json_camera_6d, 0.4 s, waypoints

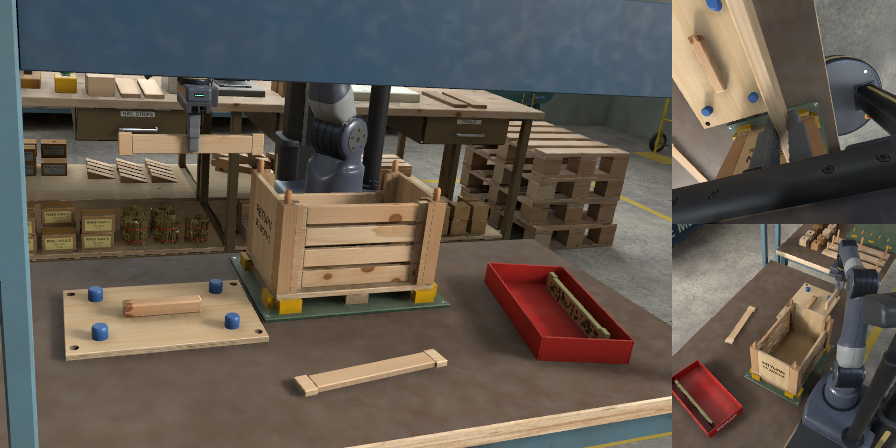R -282 -157 1396, -9 93 34, -35 -35 87, 11. Base. Camera 635, 10 -93 -34
{"arm": {"position": [-0.282, -0.157, 1.396], "rotation": [-0.932, 0.038, -0.360, -0.350, -0.355, 0.867], "gripper": 0.011}, "base": [0.000, 0.000, 0.000]}

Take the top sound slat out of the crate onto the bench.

{"arm": {"position": [-0.329, -0.077, 1.405], "rotation": [-0.931, 0.031, -0.363, -0.350, -0.353, 0.868], "gripper": 0.000}, "base": [0.000, 0.000, 0.000]}
